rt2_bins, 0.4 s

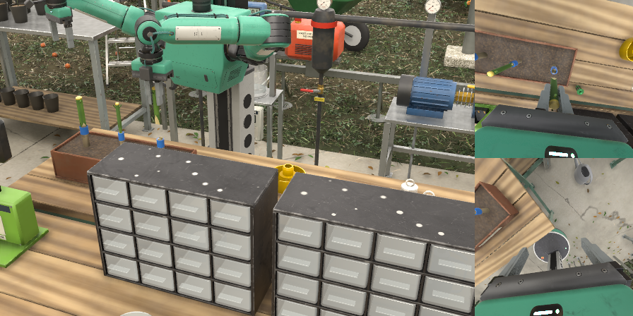R 507 -275 357, -1 0 -100, -26 -96 1, 110. L 636 260 290, 0 1 -100, -19 98 1, 16. Base. Camera 1763 1314 909, -73 -50 -47, -55 83 -2

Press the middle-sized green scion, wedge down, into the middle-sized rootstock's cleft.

0 128 128 128 128 128 128 0 127 129 122 128 128 128 226 128 128 128
